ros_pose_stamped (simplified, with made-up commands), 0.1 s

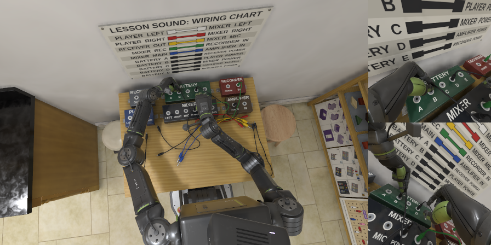R 580 -9 967, 49 1 -87, 87 0 49, 6, tips 15 32 124, 16 62 126, 6 44 74, -10 40 66, -21 39 60. L 673 81 913, -13 -60 -79, -98 21 1, 0, tips 11 -42 125, 19 -48 125, 7 -45 62, -10 -43 56, -22 -42 51. Base. Camera 255 104 1965, 21 -3 -98, -14 -99 0
right_pose: {position: {x: 0.5804, y: -0.0087, z: 0.9674}, orientation: {x: 0.685, y: 0.684, z: 0.183, w: 0.173}}
right_gripper: {position: 0.0058}
right_thumb: {thumb_x: 0.0152, thumb_y: 0.0319, thumb_z: 0.1240}
right_index: {index_x: 0.0157, index_y: 0.0619, index_z: 0.1257}
right_middle: {middle_x: 0.0064, middle_y: 0.0435, middle_z: 0.0739}
right_ring: {ring_x: -0.0098, ring_y: 0.0404, ring_z: 0.0660}
right_little: {little_x: -0.0212, little_y: 0.0393, little_z: 0.0595}
left_pose: {position: {x: 0.6731, y: 0.0813, z: 0.9128}, orientation: {x: 0.596, y: -0.734, z: 0.201, w: 0.254}}
left_gripper: {position: 0.0000}
left_thumb: {thumb_x: 0.0115, thumb_y: -0.0416, thumb_z: 0.1250}
left_index: {index_x: 0.0188, index_y: -0.0475, index_z: 0.1245}
left_middle: {middle_x: 0.0065, middle_y: -0.0455, middle_z: 0.0625}
left_ring: {ring_x: -0.0100, ring_y: -0.0433, ring_z: 0.0562}
left_little: {little_x: -0.0217, little_y: -0.0420, little_z: 0.0511}
base: {forward: 0.0000, left: 0.0000, turn_left: 0.000}

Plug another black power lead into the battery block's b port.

right_pose: {position: {x: 0.5804, y: -0.0086, z: 0.9673}, orientation: {x: 0.685, y: 0.684, z: 0.183, w: 0.173}}
right_thumb: {thumb_x: 0.0153, thumb_y: 0.0315, thumb_z: 0.1239}
right_index: {index_x: 0.0156, index_y: 0.0618, index_z: 0.1257}
right_middle: {middle_x: 0.0064, middle_y: 0.0438, middle_z: 0.0735}
right_ring: {ring_x: -0.0099, ring_y: 0.0405, ring_z: 0.0658}
right_little: {little_x: -0.0213, little_y: 0.0397, little_z: 0.0594}
left_pose: {position: {x: 0.6740, y: 0.0822, z: 0.9185}, orientation: {x: 0.597, y: -0.735, z: 0.201, w: 0.253}}
left_thumb: {thumb_x: 0.0164, thumb_y: -0.0588, thumb_z: 0.1191}
left_index: {index_x: 0.0200, index_y: -0.0346, index_z: 0.1187}
left_middle: {middle_x: 0.0065, middle_y: -0.0450, middle_z: 0.0628}
left_ring: {ring_x: -0.0101, ring_y: -0.0435, ring_z: 0.0560}
left_little: {little_x: -0.0215, little_y: -0.0420, little_z: 0.0513}
